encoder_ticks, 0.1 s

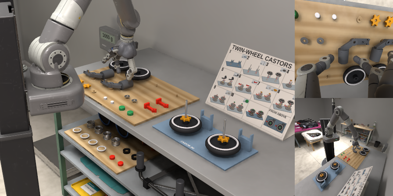R joints -20 33 22 114 -15 38 -78, 429 345 102, -6 15 -99, -34 93 16, 58, tips 0 -42 176, 30 124 157, 0 40 179, -30 123 159. Torso joints 776. Base. Camera -78 -1481 907, 29 85 -44, 95 -32 0
1823,2420,2297,3346,1882,2479,1166,58,0,-42,176,30,124,157,0,40,179,-30,123,159,776,0,0,2048

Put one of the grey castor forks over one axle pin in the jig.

1817,2433,2301,3343,1885,2461,1170,59,0,-42,175,30,124,157,0,40,179,-30,125,157,776,0,0,2048
